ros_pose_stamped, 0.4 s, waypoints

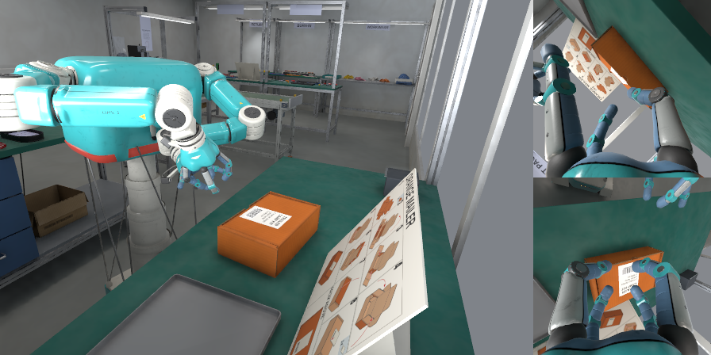R 521 -131 182, -5 50 -86, 63 69 36, 42, tips 0 -28 123, 27 0 123, 0 27 123, -28 0 123. L 400 -36 116, 93 -8 -35, -35 -5 -93, 24, tips 0 19 123, 91 0 113, 0 -18 123, -96 0 109. Base. Camera 1030 -616 475, -55 75 -37, 80 60 5
right_pose: {position: {x: 0.5210, y: -0.1313, z: 0.1821}, orientation: {x: -0.317, y: -0.912, z: -0.236, w: 0.110}}
right_gripper: {position: 0.0418}
right_thumb: {thumb_x: 0.0000, thumb_y: -0.0281, thumb_z: 0.1232}
right_index: {index_x: 0.0271, index_y: 0.0000, index_z: 0.1231}
right_middle: {middle_x: 0.0000, middle_y: 0.0271, middle_z: 0.1228}
right_ring: {ring_x: -0.0278, ring_y: 0.0000, ring_z: 0.1232}
left_pose: {position: {x: 0.4000, y: -0.0360, z: 0.1160}, orientation: {x: -0.579, y: 0.582, z: -0.437, w: 0.367}}
left_gripper: {position: 0.0237}
left_thumb: {thumb_x: 0.0000, thumb_y: 0.0187, thumb_z: 0.1230}
left_index: {index_x: 0.0909, index_y: 0.0000, index_z: 0.1131}
left_middle: {middle_x: 0.0000, middle_y: -0.0184, middle_z: 0.1233}
left_ring: {ring_x: -0.0959, ring_y: 0.0000, ring_z: 0.1086}
base: {forward: 0.0000, left: 0.0000, turn_left: 0.000}

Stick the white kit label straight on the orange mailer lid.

finished: true
